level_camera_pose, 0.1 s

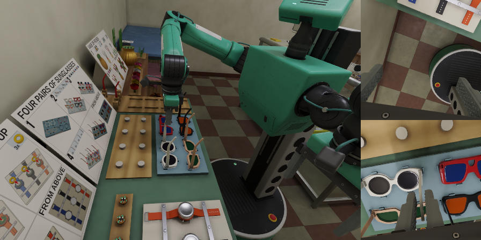R -1 409 589, -1 100 1, -13 -1 99, 13. L 292 302 215, 0 100 0, -30 0 95, 110. Base. Camera 524, 6 57 82, 99 -11 0
R500602397499600501487499599013 L573575304500600500470500595110 B500500500

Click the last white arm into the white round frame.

R500602397500600500487500599015
